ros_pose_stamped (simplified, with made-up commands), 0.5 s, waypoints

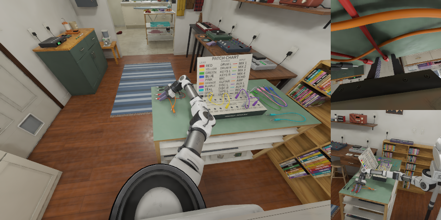R 889 -51 775, 6 75 -66, -100 7 0, 30. Base. Camera 248 -10 1355, 66 -8 -75, -12 -99 0
pose: {position: {x: 0.8892, y: -0.0515, z: 0.7754}, orientation: {x: -0.619, y: 0.667, z: 0.283, w: 0.304}}
gripper: {position: 0.0297}
base: {forward: 0.0000, left: 0.0000, turn_left: 0.000}

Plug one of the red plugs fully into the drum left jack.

pose: {position: {x: 0.8891, y: -0.0515, z: 0.7752}, orientation: {x: -0.619, y: 0.667, z: 0.282, w: 0.304}}
gripper: {position: 0.0000}
